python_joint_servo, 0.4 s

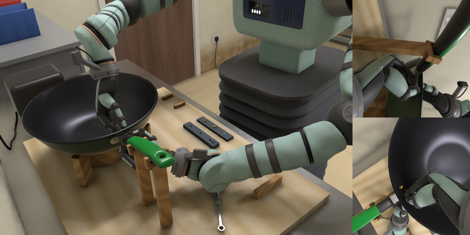R joints 72 36 -56 76 107 -82 154, 580 -17 1017, 2 89 -46, 24 -45 -86, 0, tips 9 37 102, 18 44 104, 3 48 104. L joints 49 28 -65 66 -119 -41 -23, 580 -3 1005, 12 -74 67, -86 26 45, 0, tips 15 -28 91, 16 -45 92, 5 -37 57. Torso joints 300. Base. Camera 831 484 1397, -52 -65 -56, -75 66 -7
right.servo_j([1.259, 0.625, -0.981, 1.319, 1.862, -1.439, 2.685])
right.gripper.move(0.000)
right.move_thumb(0.009, 0.037, 0.102)
right.move_index(0.018, 0.044, 0.104)
right.move_middle(0.003, 0.048, 0.104)
left.servo_j([0.854, 0.482, -1.141, 1.157, -2.073, -0.711, -0.393])
left.gripper.move(0.000)
left.move_thumb(0.015, -0.028, 0.091)
left.move_index(0.016, -0.045, 0.092)
left.move_middle(0.005, -0.037, 0.057)
torso.move(0.300)
base.move(0.000, 0.000, 0.000)

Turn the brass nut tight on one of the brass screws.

right.servo_j([1.260, 0.619, -0.983, 1.314, 1.857, -1.435, 2.686])
right.move_thumb(0.011, 0.038, 0.102)
left.servo_j([0.854, 0.483, -1.139, 1.161, -2.072, -0.708, -0.397])
left.move_thumb(0.015, -0.027, 0.091)
left.move_index(0.016, -0.046, 0.092)
